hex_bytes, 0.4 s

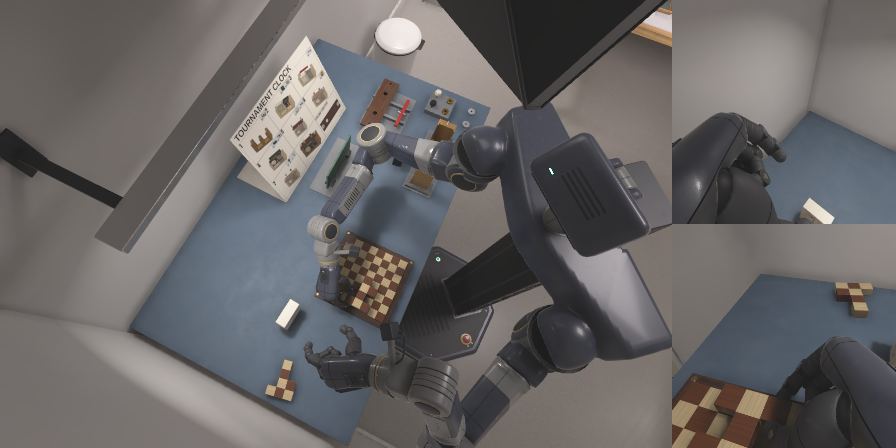R 64 1161 193, 54 80 -26, -44 1 -90, 10, tips 15 29 124, 15 62 125, 6 45 63, -10 43 56, -22 42 51. L 3 807 57, -28 77 58, 90 0 43, 39, tips 15 -10 124, 16 -83 125, 6 -44 74, -10 -40 66, -22 -40 59. Base. Camera 1208, 2 94 34, 100 -2 0

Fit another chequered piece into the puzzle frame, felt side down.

7D8813843800800800FFF800800800800800800800800800800800800800800800800800800800800800987800800800800800800800800800800800800800800800800800800
